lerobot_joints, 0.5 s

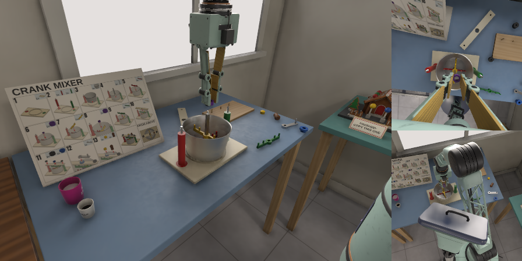R joints -28 26 122 -2 31 12, 574 282 227, 1 -2 -100, 31 -95 2, 22. Torso joints 150. Base. Camera -10 607 488, 78 -37 -51, -41 -91 3
{"j1.pos": -28.0, "j2.pos": 26.1, "j3.pos": 122.3, "j4.pos": -2.2, "j5.pos": 31.3, "j6.pos": 11.8, "grip.pos": 13, "t1.pos": 150.5, "forward.pos": 0.0, "left.pos": 0.0, "turn_left.pos": 0.0}

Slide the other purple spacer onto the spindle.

{"j1.pos": -28.0, "j2.pos": 27.3, "j3.pos": 122.7, "j4.pos": 0.2, "j5.pos": 30.1, "j6.pos": 9.4, "grip.pos": 7, "t1.pos": 150.5, "forward.pos": 0.0, "left.pos": 0.0, "turn_left.pos": 0.0}
